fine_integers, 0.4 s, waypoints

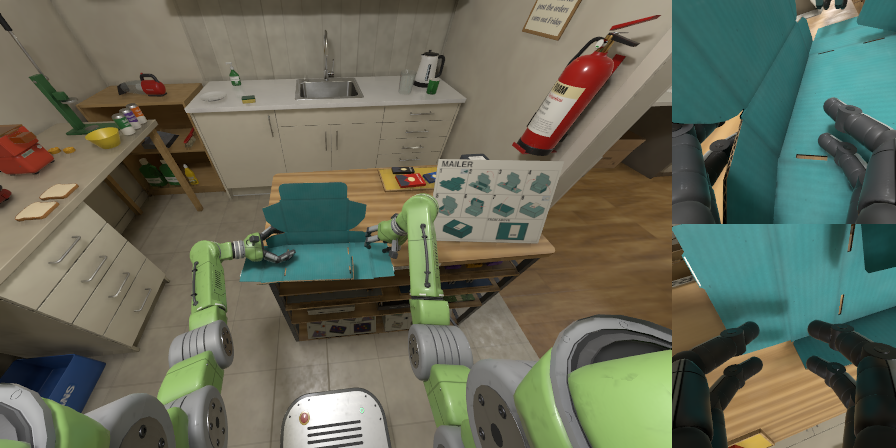R 557 -199 923, 31 23 -92, 17 94 29, 41, tips 18 -28 147, 18 29 146, -18 29 146, -18 -29 146. L 609 114 904, 30 -91 -28, -91 -19 -38, 68, tips 18 42 147, 18 -42 147, -18 -41 147, -18 42 147. Base. Head -6 48. Camera 104 -9 1547, 67 -7 -74, -10 -99 0
55723,-19946,92327,3131,28070,3871,4110,1844,-2849,14652,1842,2861,14609,-1842,2903,14635,-1842,-2895,14633,60921,11435,90415,14732,-16067,14970,6800,1839,4173,14677,1842,-4228,14689,-1842,-4129,14659,-1842,4166,14668,0,0,0,-1002,8406

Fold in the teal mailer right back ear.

62309,-23374,89829,5884,26980,4767,4154,1844,-2848,14657,1842,2867,14606,-1842,2951,14624,-1842,-2977,14627,60733,11278,88653,14638,-16396,15149,6478,1882,4173,14675,1842,-3977,14707,-1842,-4121,14662,-1842,5926,14609,9,1,-4,-1021,8405
